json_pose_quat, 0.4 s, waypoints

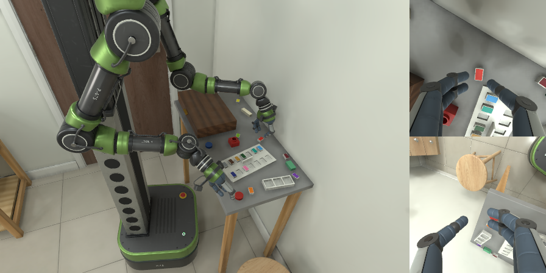R 333 -308 914, 47 -17 -87, -50 76 -42, 34, tips 0 -26 145, 12 25 146, -12 25 146. L 570 76 860, 3 9 -100, 63 -78 -5, 32, tips 0 25 146, 12 -24 147, -12 -24 147. Base. Camera 192 -831 1700, 7 73 -68, 100 -8 2
{"right": {"position": [0.333, -0.308, 0.914], "rotation": [0.203, -0.310, 0.915, -0.159], "gripper": 0.034, "thumb": [0.000, -0.026, 0.145], "index": [0.012, 0.025, 0.146], "middle": [-0.012, 0.025, 0.146]}, "left": {"position": [0.570, 0.076, 0.860], "rotation": [0.036, -0.942, -0.332, -0.026], "gripper": 0.032, "thumb": [0.000, 0.025, 0.146], "index": [0.012, -0.024, 0.147], "middle": [-0.012, -0.024, 0.147]}, "base": [0.000, 0.000, 0.000]}

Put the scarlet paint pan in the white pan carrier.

{"right": {"thumb": [0.000, -0.025, 0.145]}, "left": {"position": [0.571, 0.077, 0.831], "rotation": [0.038, -0.943, -0.331, -0.029]}}
